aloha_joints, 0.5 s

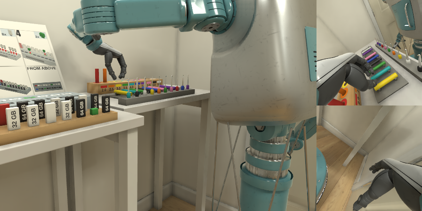R joints -31 10 0 78 -26 4 35, 151 -290 422, 1 0 -100, 100 1 1, 96, tips 15 -12 123, 21 106 124, 4 106 125. L joints 82 72 -70 88 128 -80 -63, 464 340 886, -19 -16 -97, -22 97 -12, 20, tips 15 -29 124, 24 -64 125, 6 -64 125. Torso joints 199. Base. Camera -417 802 962, 78 -59 -19, -60 -80 2
[1.432, 1.260, -1.215, 1.539, 2.240, -1.403, -1.097, 0.21, 0.015, -0.029, 0.124, 0.024, -0.064, 0.125, 0.006, -0.064, 0.125, -0.545, 0.166, 0.004, 1.362, -0.447, 0.074, 0.603, 1.00, 0.015, -0.012, 0.123, 0.021, 0.106, 0.124, 0.004, 0.106, 0.125, 0.199, 0.000, 0.000, 0.000]

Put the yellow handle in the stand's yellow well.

[1.368, 1.108, -1.254, 1.265, 2.348, -1.616, -1.114, 0.20, 0.015, -0.029, 0.124, 0.024, -0.064, 0.125, 0.006, -0.064, 0.125, -0.545, 0.165, 0.005, 1.361, -0.447, 0.076, 0.603, 1.00, 0.015, -0.012, 0.123, 0.021, 0.106, 0.124, 0.004, 0.106, 0.125, 0.199, 0.000, 0.000, 0.000]
